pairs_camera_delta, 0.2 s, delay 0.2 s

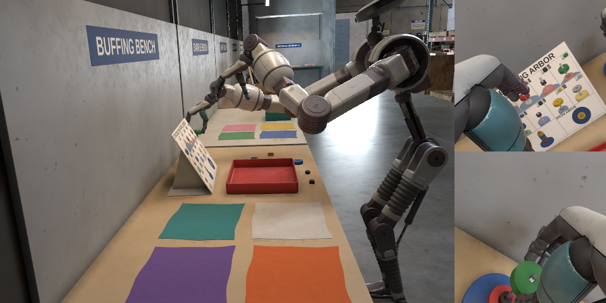R -168 -116 2223, 0 97 24, -100 -2 9, 47, tips 21 23 153, 30 91 154, 5 91 154. L 22 -249 1856, 5 97 24, 99 -3 -10, 119, tips 22 14 152, 30 -130 154, 6 -130 154. Base. Camera 586, -5 -97 -24

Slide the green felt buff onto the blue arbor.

R: position x=+0 y=+5 z=+1 rotation rx=-0.1 ry=+0.1 rz=+0.1 grip=-15 thumb thumb_x=+1 thumb_y=+14 thumb_z=-2 index index_x=-1 index_y=-9 index_z=-1 middle middle_x=+1 middle_y=-4 middle_z=-1 | L: position x=+0 y=+0 z=+0 | base forward=+0 left=+0 turn_left=+0.0
